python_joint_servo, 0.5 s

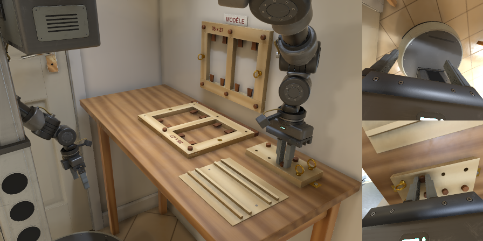R joints 83 57 -124 82 -49 1 -57, 466 -520 835, 0 0 -100, 12 99 0, 14. L joints -30 -4 -3 78 -4 -41 3, 139 172 540, 11 -15 -98, 0 -99 15, 110. Torso joints 831. Base. Camera -198 -891 1270, 58 71 -41, 77 -63 0
right.servo_j([1.444, 1.000, -2.169, 1.428, -0.864, 0.024, -0.992])
right.gripper.move(0.014)
left.servo_j([-0.523, -0.074, -0.051, 1.356, -0.075, -0.724, 0.060])
left.gripper.move(0.110)
torso.move(0.831)
base.move(0.000, 0.000, 0.000)

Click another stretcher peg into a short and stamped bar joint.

right.servo_j([1.517, 1.015, -2.129, 1.625, -0.971, -0.058, -0.851])
right.gripper.move(0.000)
left.servo_j([-0.522, -0.074, -0.050, 1.356, -0.076, -0.725, 0.061])
